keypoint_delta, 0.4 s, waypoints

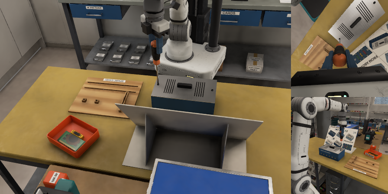R -2 563 888, 0 100 -1, 57 0 -82, 31. Camera 1712, -5 67 74, 100 7 0

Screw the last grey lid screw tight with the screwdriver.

R500505500530499479471499523
